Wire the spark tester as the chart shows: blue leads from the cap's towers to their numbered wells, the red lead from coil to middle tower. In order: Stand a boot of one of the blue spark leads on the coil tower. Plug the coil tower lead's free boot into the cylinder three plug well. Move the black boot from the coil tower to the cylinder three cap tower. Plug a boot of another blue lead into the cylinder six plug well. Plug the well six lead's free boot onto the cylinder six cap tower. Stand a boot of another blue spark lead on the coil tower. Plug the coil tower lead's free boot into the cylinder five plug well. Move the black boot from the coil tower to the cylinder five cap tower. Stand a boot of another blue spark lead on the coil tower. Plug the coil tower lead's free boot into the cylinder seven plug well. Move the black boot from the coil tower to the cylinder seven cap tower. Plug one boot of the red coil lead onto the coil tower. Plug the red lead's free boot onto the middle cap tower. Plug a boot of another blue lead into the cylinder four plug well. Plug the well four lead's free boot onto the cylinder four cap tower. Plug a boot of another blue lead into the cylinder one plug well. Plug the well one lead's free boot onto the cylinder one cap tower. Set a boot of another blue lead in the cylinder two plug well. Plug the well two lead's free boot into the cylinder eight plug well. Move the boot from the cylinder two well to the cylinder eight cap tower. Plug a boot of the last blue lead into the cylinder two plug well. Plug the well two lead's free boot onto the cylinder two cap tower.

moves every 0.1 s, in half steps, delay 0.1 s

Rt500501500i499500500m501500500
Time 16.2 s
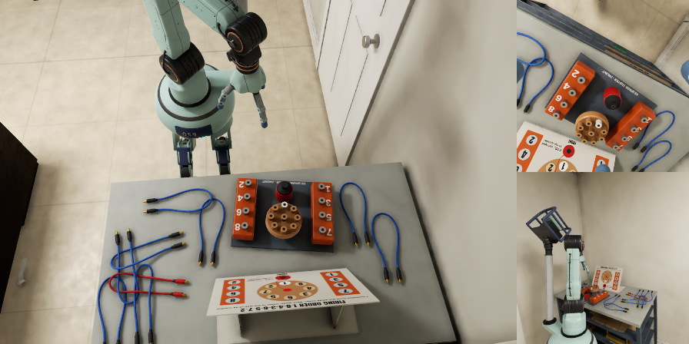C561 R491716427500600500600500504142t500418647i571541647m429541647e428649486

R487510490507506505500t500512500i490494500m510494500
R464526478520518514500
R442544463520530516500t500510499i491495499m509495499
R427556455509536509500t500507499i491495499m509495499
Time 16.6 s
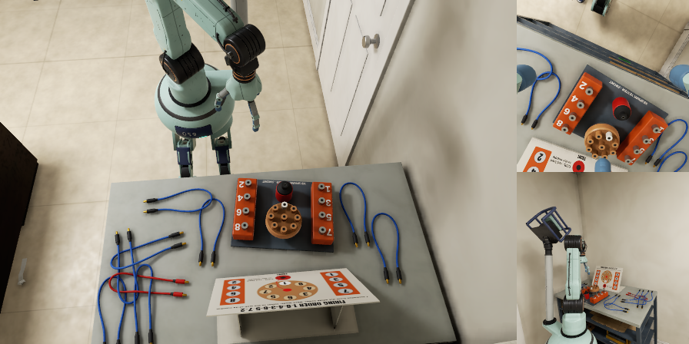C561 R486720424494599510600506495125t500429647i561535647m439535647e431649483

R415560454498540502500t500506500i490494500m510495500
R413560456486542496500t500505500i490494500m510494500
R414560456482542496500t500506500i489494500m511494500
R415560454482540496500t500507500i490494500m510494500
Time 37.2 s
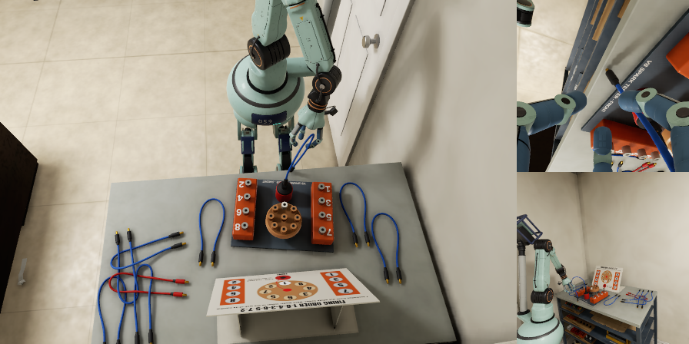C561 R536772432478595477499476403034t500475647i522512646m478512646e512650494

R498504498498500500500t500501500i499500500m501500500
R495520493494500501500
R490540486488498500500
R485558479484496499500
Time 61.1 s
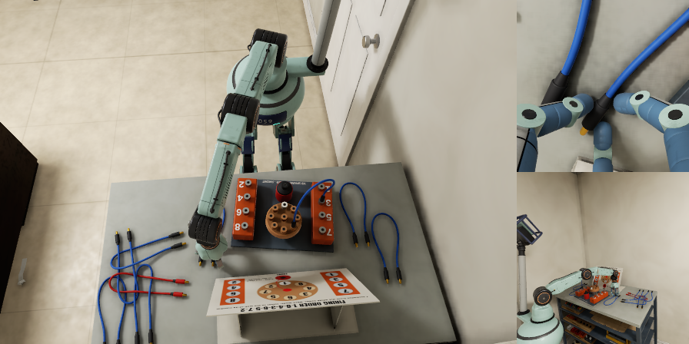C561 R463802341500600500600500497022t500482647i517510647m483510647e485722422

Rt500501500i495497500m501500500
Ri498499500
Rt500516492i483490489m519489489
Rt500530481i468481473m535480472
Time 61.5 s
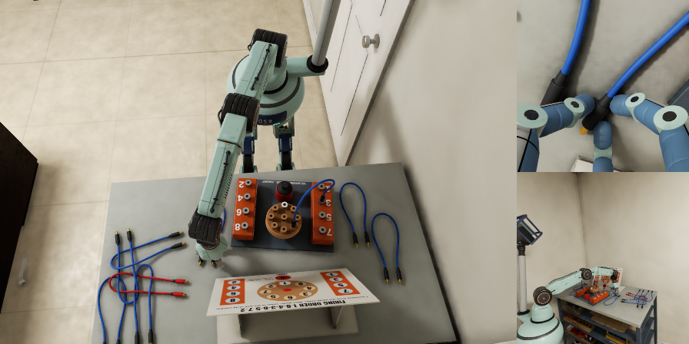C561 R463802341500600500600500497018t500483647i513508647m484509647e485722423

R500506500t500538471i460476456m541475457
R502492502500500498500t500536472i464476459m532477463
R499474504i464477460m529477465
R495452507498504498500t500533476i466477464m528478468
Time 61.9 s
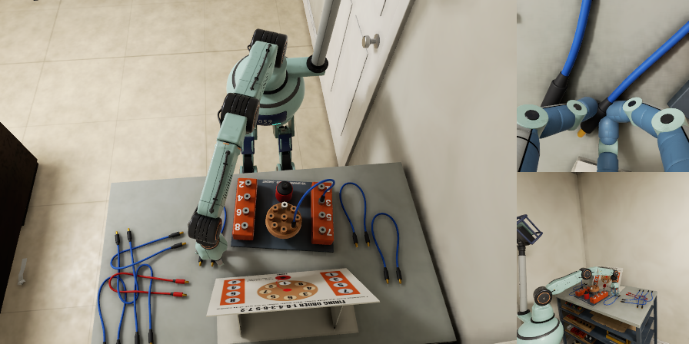C561 R463801341500600500600500497006t500486645i508508644m497508642e485721423

R494434511497506495500t500528482i471480472m523480476
R492416515495508493500t500525484i474481476m520482480
R489402518493512491500
R486392524492518489500
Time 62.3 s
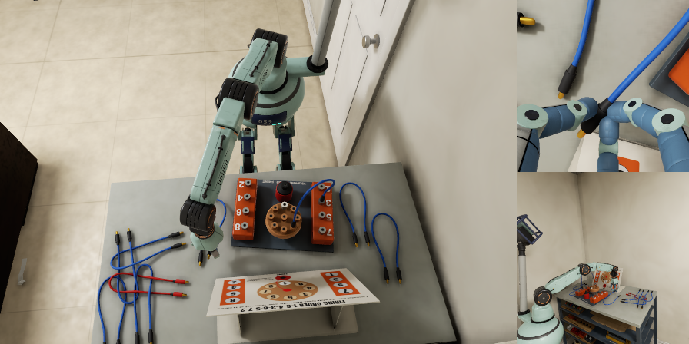C561 R462786343504600497600496492007t500486645i508508644m497508642e484710426

R485388528490524484500
R483386530489528480500
R480382533488532476500
R480382535488534472500t500529481i470479471m524480475
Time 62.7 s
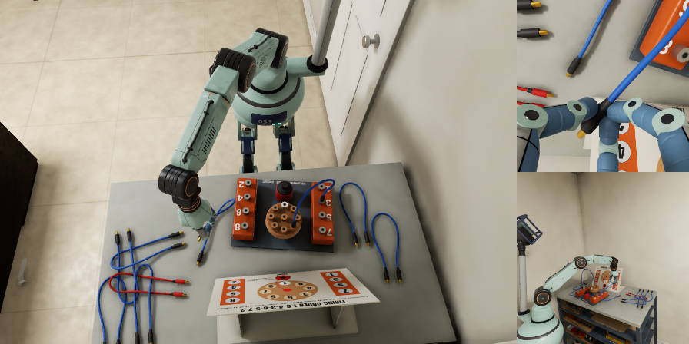C561 R459761349515598486595482474007t500486645i508508644m497508642e482692436

R480382535489534468500t500532478i467477466m527478470
R480382535489536466500t500535474i465476460m529476465
R480384535491534466500
R480388533493532466500
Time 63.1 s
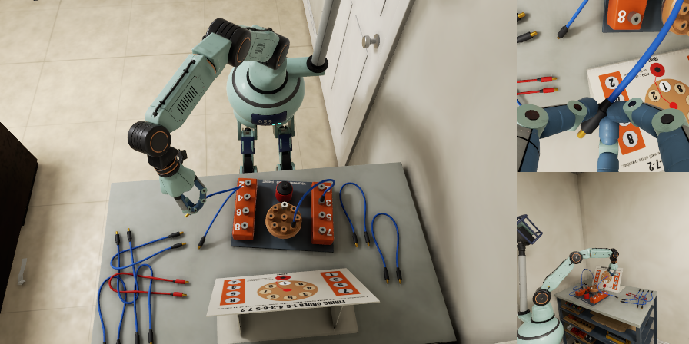C561 R455738356530592474580461455006t500486645i508508644m497508642e478679448

R481398529495528469500
R486418524496522473500
R491440517497516479500
R494466509498508488500
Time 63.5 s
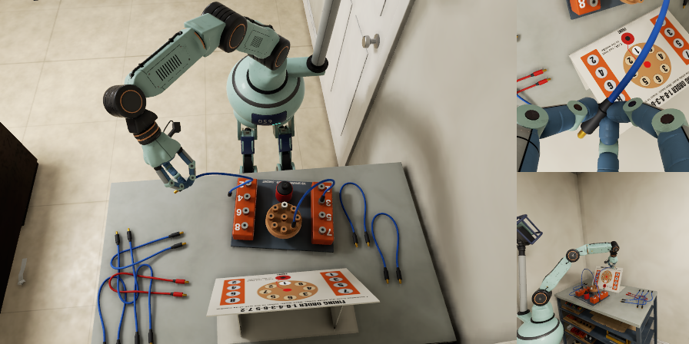C561 R452716362543582462558443442006t500487645i508508644m497508642e475674456

hold
hold
hold
hold
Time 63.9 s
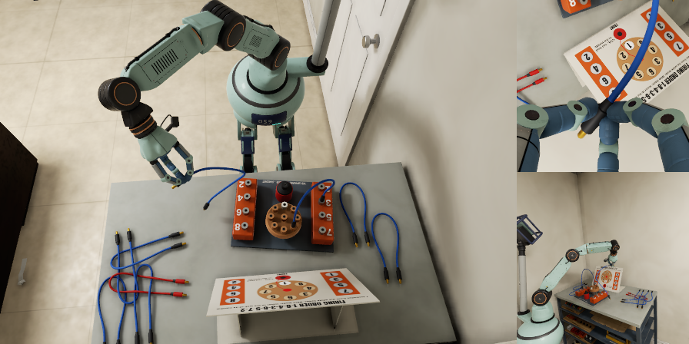C561 R451711363546579459553439441006t500487645i508508644m497508642e474673457

hold
hold
hold
hold
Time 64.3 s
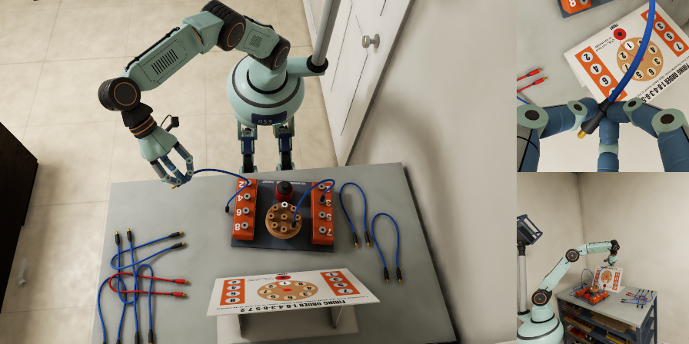C561 R451711363546579460553439441006t500487645i508508644m497508642e474673457

hold
hold
hold
hold
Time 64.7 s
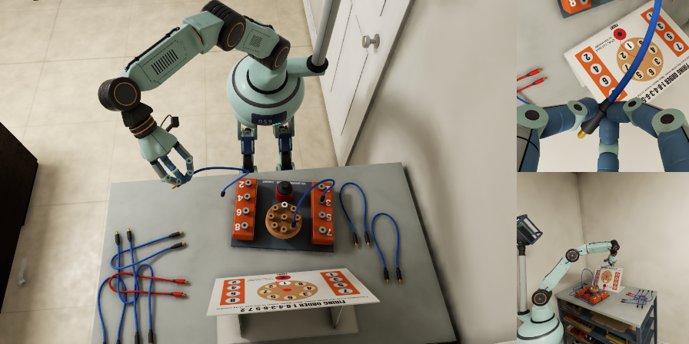C561 R451711363546579460553439441006t500487645i508508644m497508642e474673457

hold
hold
hold
hold
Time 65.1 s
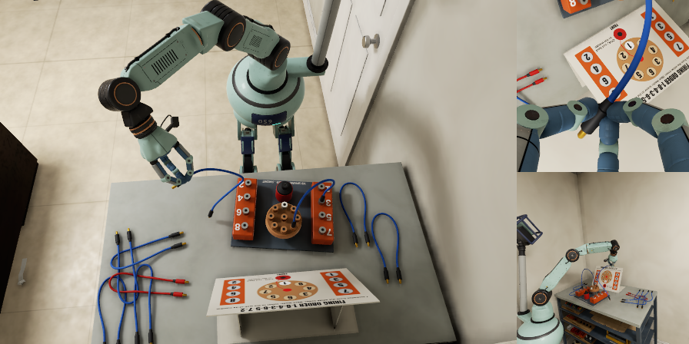C561 R451711363546579460553439441006t500487645i508508644m497508642e474673457

hold
hold
hold
hold
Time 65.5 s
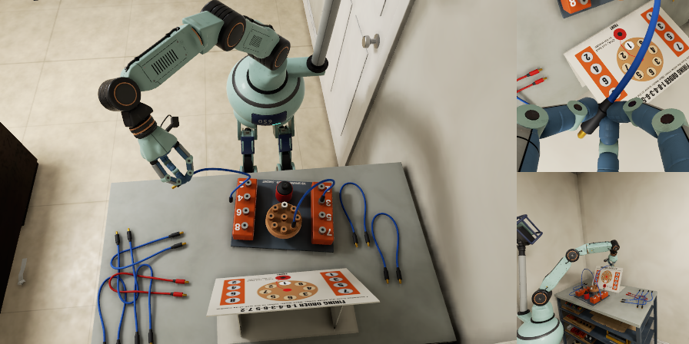C561 R451711363546579460553439441006t500487645i508508644m497508642e474673457

hold
hold
hold
hold
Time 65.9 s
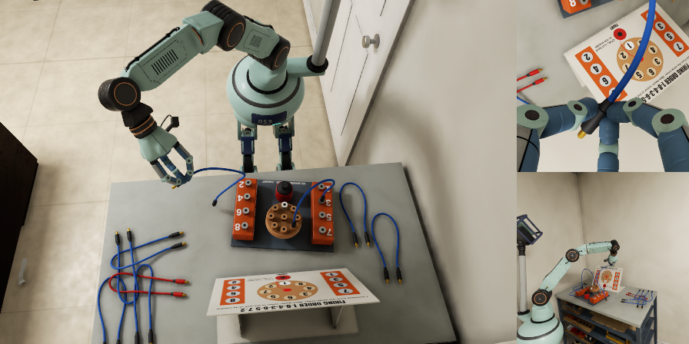C561 R451711363546579460553439441006t500487645i508508644m497508642e474673457

hold
hold
hold
hold
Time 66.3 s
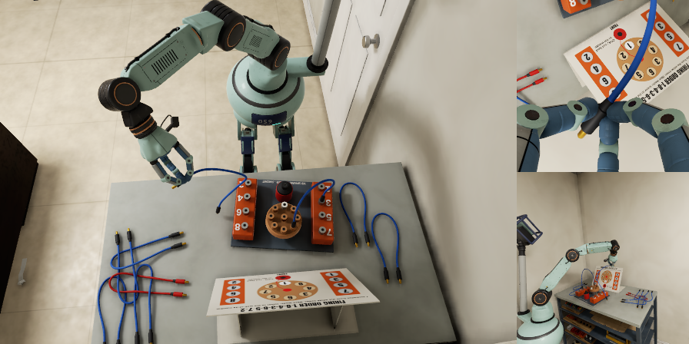C561 R451711363546579460553439441006t500487645i508508644m497508642e474673457

hold
hold
hold
hold
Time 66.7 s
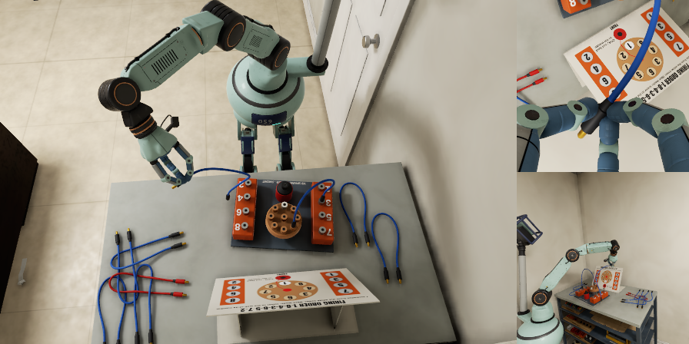C561 R451711363546579460553439441006t500487645i508508644m497508642e474673457

hold
hold
hold
hold
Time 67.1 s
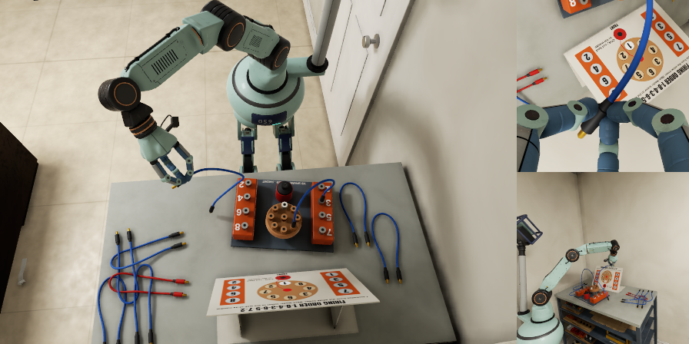C561 R451711363546579460553439441006t500487645i508508644m497508642e474673457

hold
hold
hold
hold
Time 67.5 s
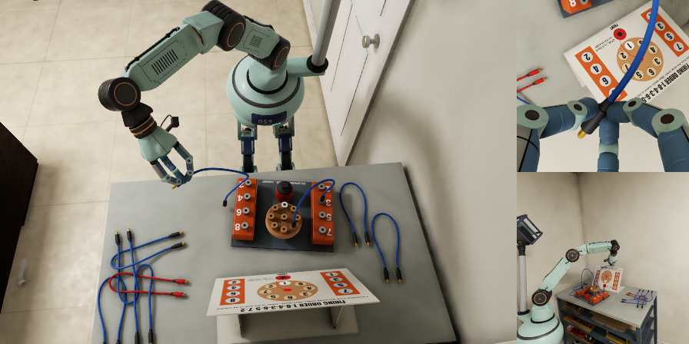C561 R451711363546579460553439441006t500487645i508508644m497508642e474673457

hold
hold
hold
hold
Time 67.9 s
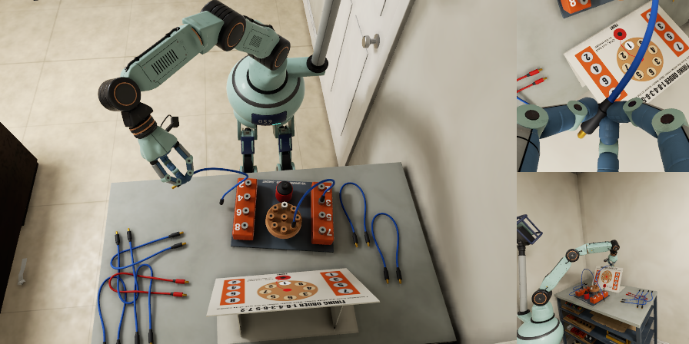C561 R451711363546579460553439441006t500487645i508508644m497508642e474673457

hold
hold
hold
hold
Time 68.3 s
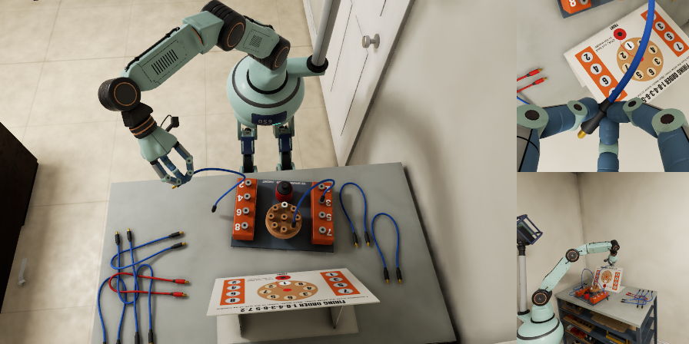C561 R451711363546579460553439441006t500487645i508508644m497508642e474673457

hold
hold
hold
hold
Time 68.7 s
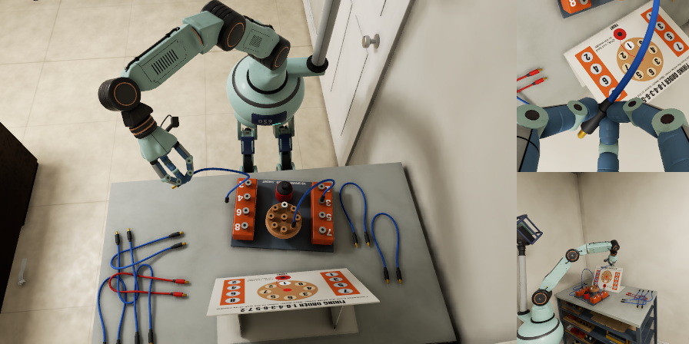C561 R451711363546579460553439441006t500487645i508508644m497508642e474673457

hold
hold
hold
hold
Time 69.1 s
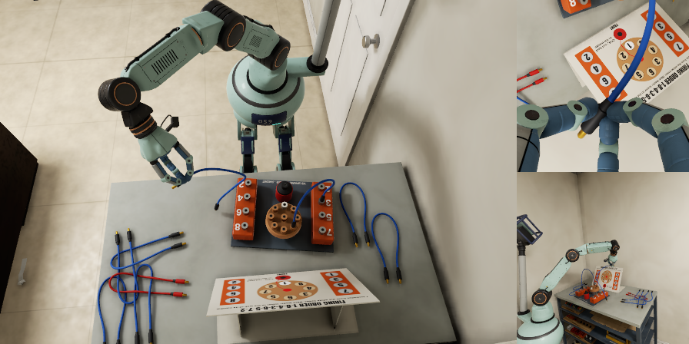C561 R451711363546579460553439441006t500487645i508508644m497508642e474673457

hold
hold
hold
hold
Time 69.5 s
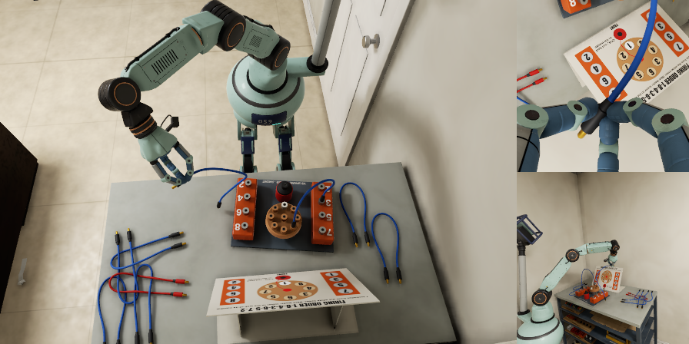C561 R451711363546579460553439441006t500487645i508508644m497508642e474673457

hold
hold
hold
hold
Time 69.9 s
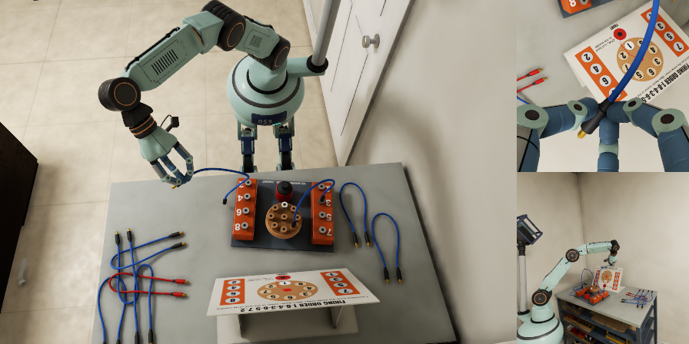C561 R451711363546579460553439441006t500487645i508508644m497508642e474673457

hold
hold
hold
hold
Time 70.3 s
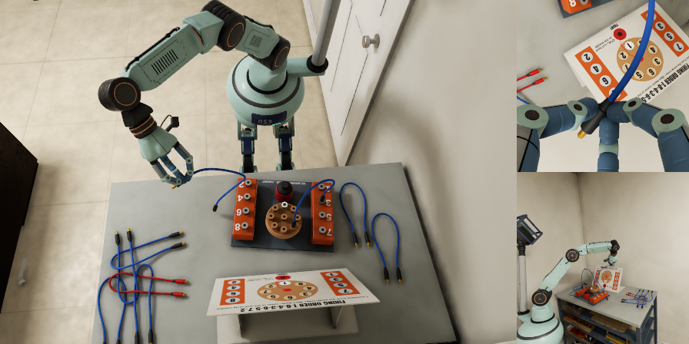C561 R451711363546579460553439441006t500487645i508508644m497508642e474673457

hold
hold
hold
hold
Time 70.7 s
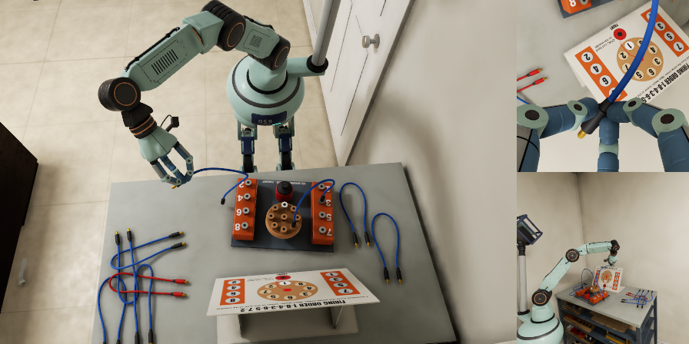C561 R451711363546579460553439441006t500487645i508508644m497508642e474673457

hold
hold
hold
hold
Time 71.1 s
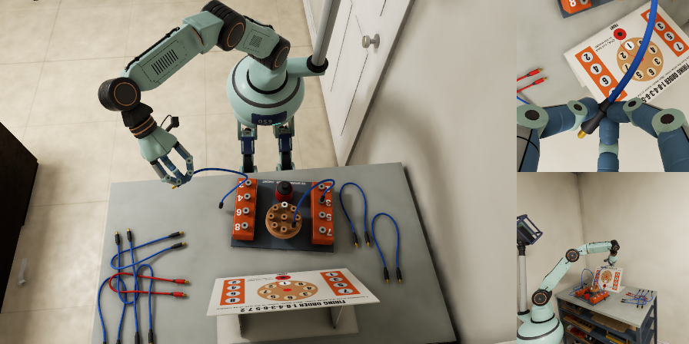C561 R451711363546579460553439441006t500487645i508508644m497508642e474673457

hold
hold
R501500533499506492500
R504500563501512484500
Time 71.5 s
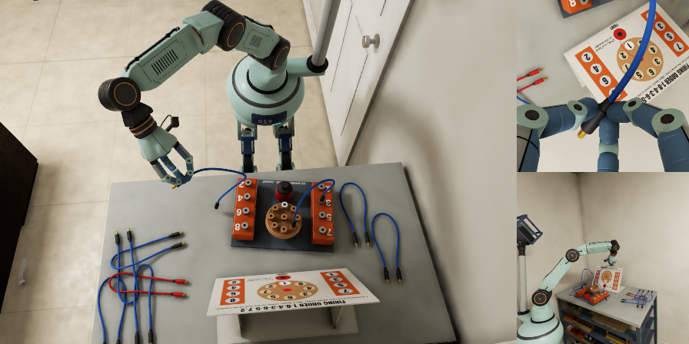C561 R451712364546579459552439441006t500487645i508508644m497508642e474673457

R505498580499512482500
R505500582499512482500
R504502588501514480500
R505502596502514476500
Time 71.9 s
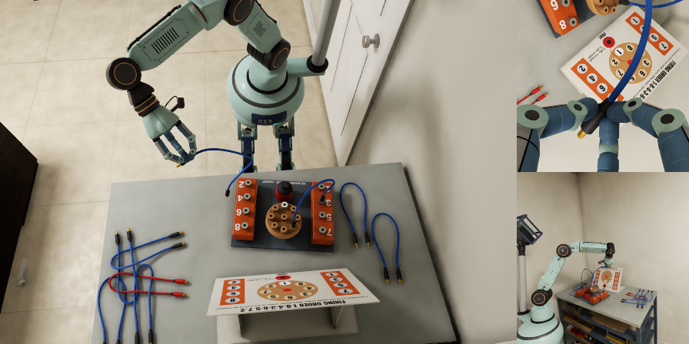C561 R453711381552572453537432437006t500487645i508508644m497508642e480663470

R512502603502516472500
R518504602503516470500
R528508590503514470500
R539512575503514468500
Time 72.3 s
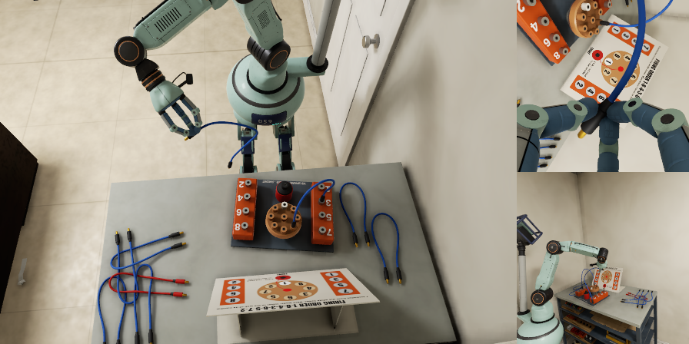C561 R456712402559560446514427433006t500487645i508508644m497508642e487655483

R547516558503512468500
R556520541503512468500
R567524523505510470500
R574528506504508472500
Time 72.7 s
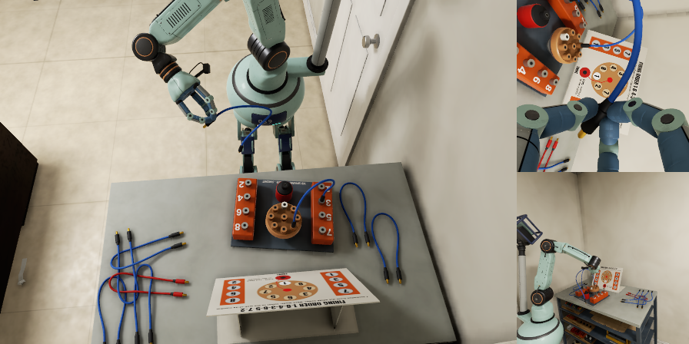C561 R465715413565547441492427432006t500487645i508508644m497508642e494652490

R579534488504508472500
R579540476504508474500
R573548473504506476500
R565556472503504480500
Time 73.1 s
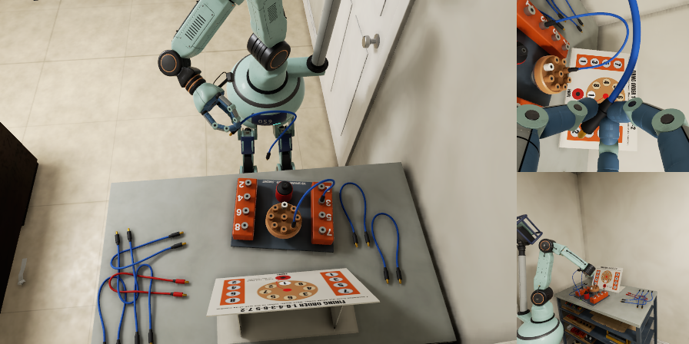C561 R485723411570534437471433432006t500487645i508508644m497508642e498651491

R555562472505504483500
R546564477505506485500
R534570479505506485500
R522574479505506483500
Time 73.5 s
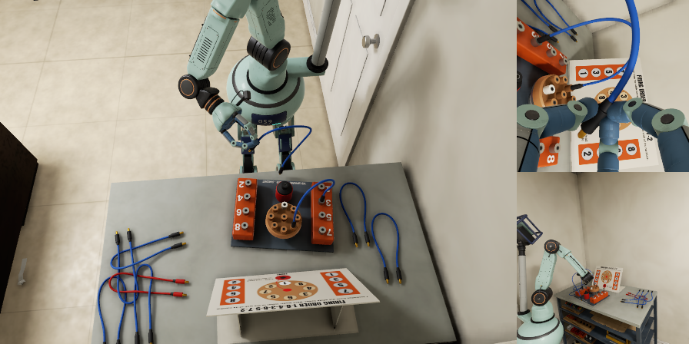C561 R496737405572526435460440431006t500487645i508508644m497508642e494654484

R508578475507508481500
R496580473509510479500
R489576468512510476500
R485570465512510474500t500533476i466477464m528477468
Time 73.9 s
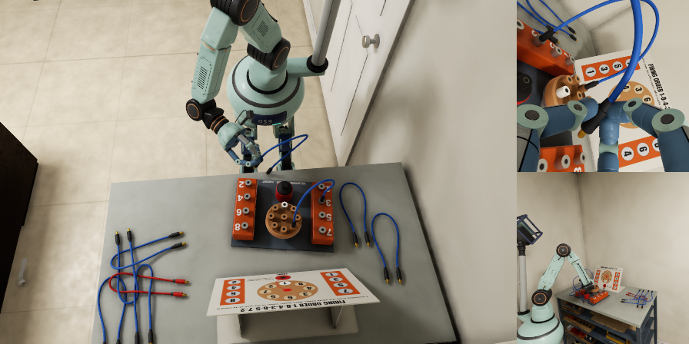C561 R497753399571519432447451431006t500487645i508508644m497508642e483662469

R482562461512510474500t500528482i471480472m523480476
R479554456510510473500t500529481i470479471m523480475
R479548454511510471500t500526484i474481476m520482480
R479540452511510471500t500529481i470479471m524480475
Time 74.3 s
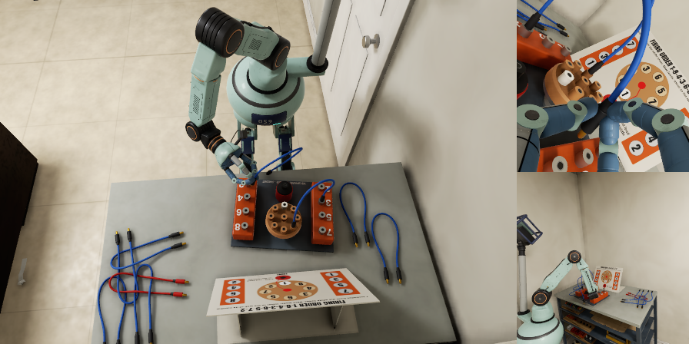C561 R493766390569510429434470431007t500486645i508508644m497508642e473676454

R479532454510508475500t500532477i467478466m527478470
R479524456510506477500t500535474i465476460m529476465
R480518458507506483500
R485514465504504488500t500531479i468478468m525479472
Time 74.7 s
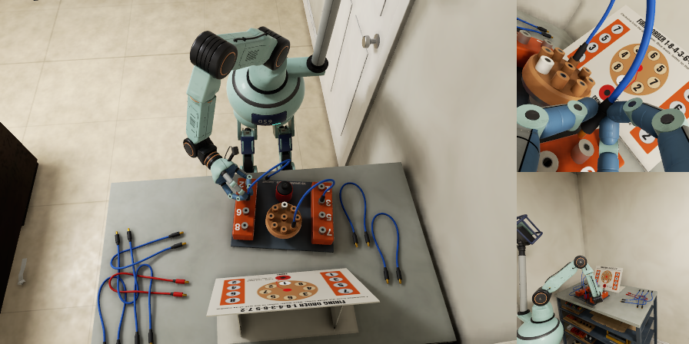C561 R488772380567503426427488433006t500487645i508508644m497508642e468688446

R490508476t500526484i473481476m520481480
R494504489500502498500i474481476m520482480
hold
R500500500
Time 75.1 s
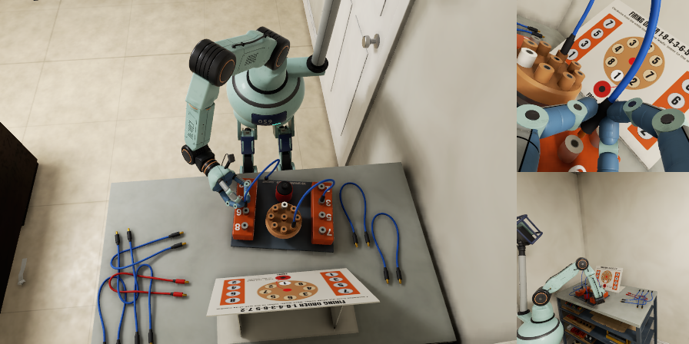C561 R486774375566501425425492434007t500486645i508508644m497508642e467692443

hold
hold
R501508496502500502500
R501516494
R501516496
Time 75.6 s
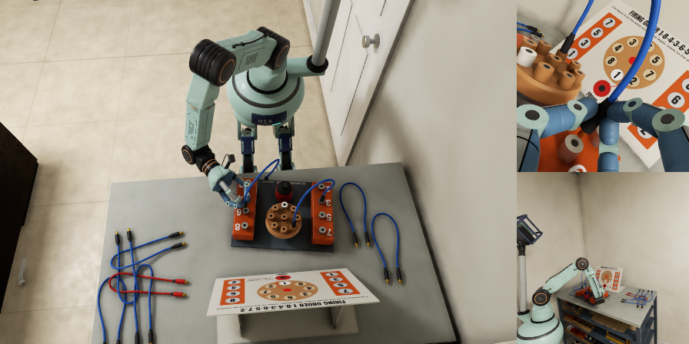C561 R487775375566502425425491434007t500486645i508508644m497508642e467693443

R500510498
R500508498
R500508498
R500508500
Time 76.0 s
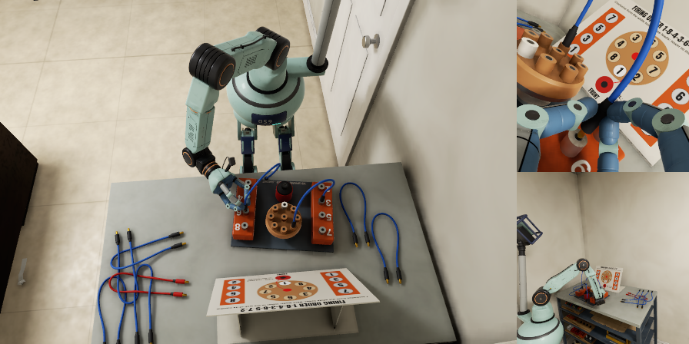C561 R487778374566502425425491434007t500486645i508508644m497508642e467695442

R500508500
hold
Rt500528483i472480474m522481478
Rt500531479i469478469m525479473
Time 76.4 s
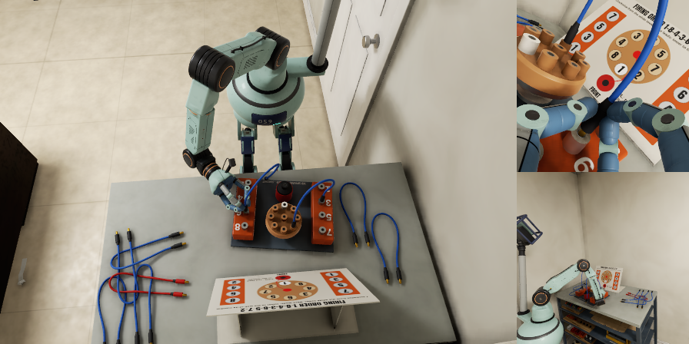C561 R487779374566502425425491434007t500486645i508508644m497508642e466696441

Rt500534475i466477463m528477467
R500502500t500535473i464476460m529476465
R500506500
R500510500
R500514500
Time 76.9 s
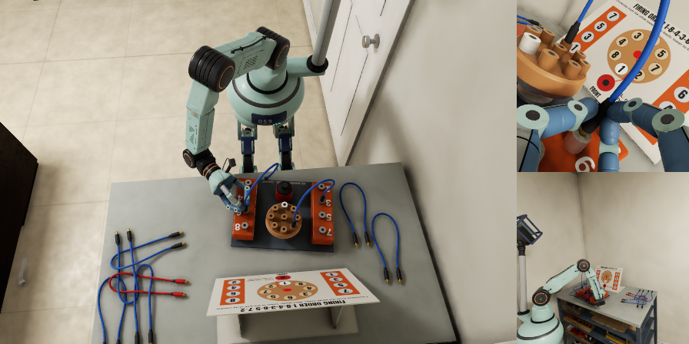C561 R487780374566502425425491434006t500487645i508508644m497509642e466696441

R500514500
R498516500
R498518500
R500518498
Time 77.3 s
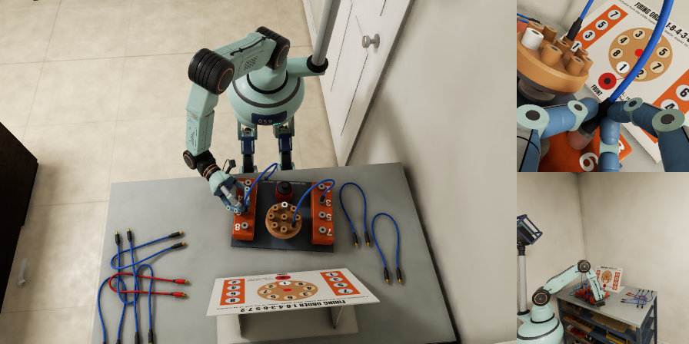C561 R487781374566502425425491434007t500487645i508508644m498509642e466698440

R500520500
hold
R498518498504500503500
hold
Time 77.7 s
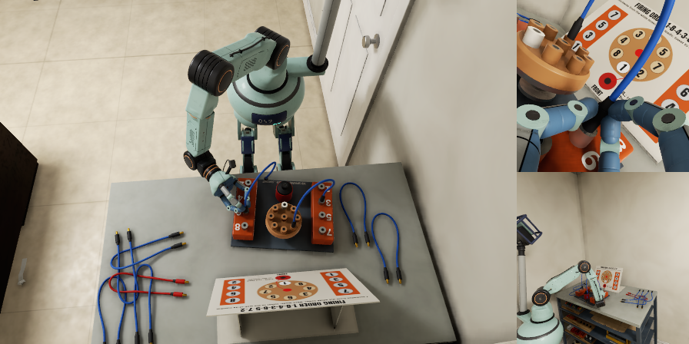C561 R487782374566501425425491434007t500487645i509508644m499509641e465699439

hold
R498510498
R498504500t500534475i463476461m528477466
Rt500526483i471480474m521481478
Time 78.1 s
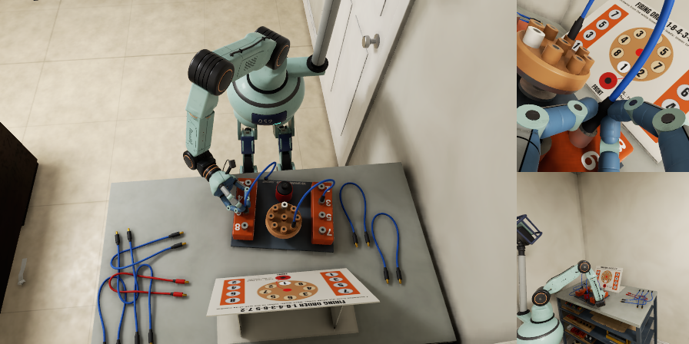C561 R487782374566501425425491434007t500487645i509508644m499509642e465699440

Rt500508495i491492493m502492495
Rt500494501i508501502m486502504
R500504498t500492502i510503503m484503505
Rt500493502i511503503m484505506
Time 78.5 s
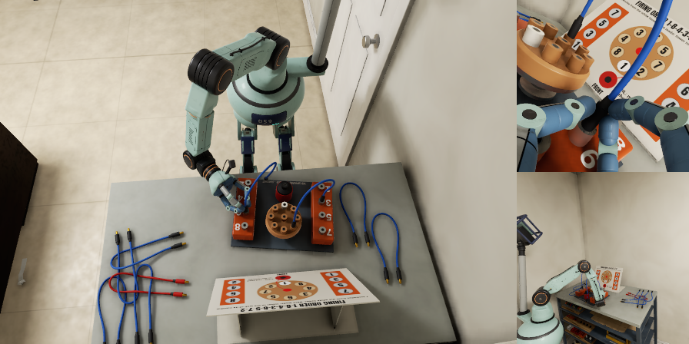C561 R486782374566502425425491434013t500483646i512509645m493509643e465698440

Ri509503502m487503503
Rt500499500i502501500m488501502
R498504502t500501500m488500502
R490504511i498499499m488499502
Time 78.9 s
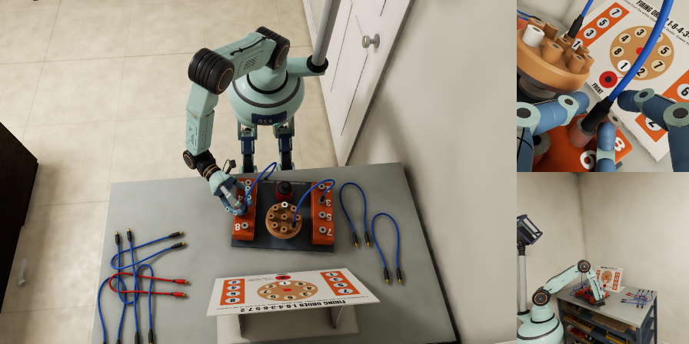C561 R487781374566503425425491434028t500478647i521511647m485512646e466698440

R482502523m488499502
R473496540502500502500m489498502
R469490554503500509500i499500500
R481482566506498523500m500499500
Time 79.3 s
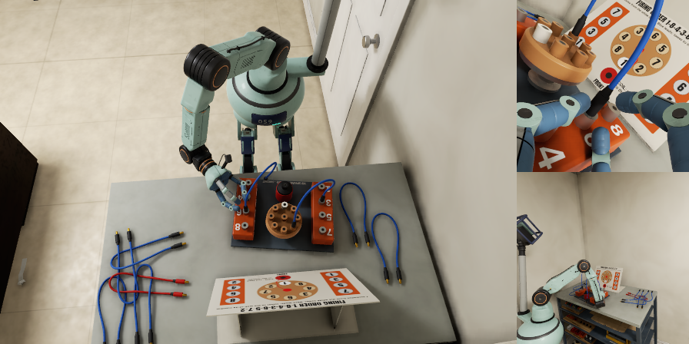C561 R482781381566505425425490434032t500479647i519511646m474511648e463697443

R497478570508496536500t500496500i503502501m504502499
R510474575511494546500i503502500m505502498
R520472576513492555500m503501499
R524472575515490557500
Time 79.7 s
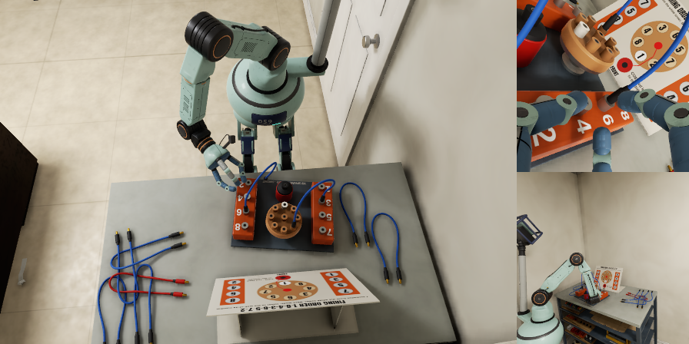C561 R482777396563528427432473431034t500475647i521512647m477512647e465680455

R524472577517486557500
R523472573518484553500
R526474567518482553500
R532482550520478552500
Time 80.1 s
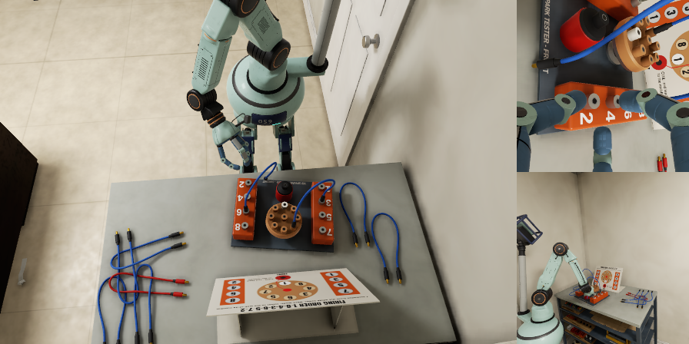C561 R487772413551560438454458422035t500475647i522513646m478512647e485659474

R537490534522476550500
R540496519523476548500
R541498509525474549500
R542498503525472545500
